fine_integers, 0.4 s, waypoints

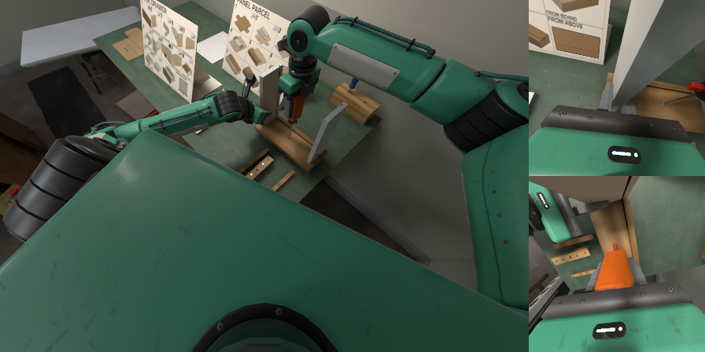R 536 155 200, 0 -1 -100, 93 -37 1, 42. L 567 268 99, 73 -24 -64, -29 -96 2, 15. Base. Head 28 65. Camera 108 32 618, 37 20 -91, 48 -88 0
53600,15488,20034,25968,17542,-35,4185,56703,26828,9933,26953,-3927,12509,1488,0,0,0,4953,11299

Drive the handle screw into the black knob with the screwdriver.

53637,15409,19437,25974,17509,-35,3226,56664,26737,10061,26746,-3750,12424,45,2,-2,-4,4979,11282
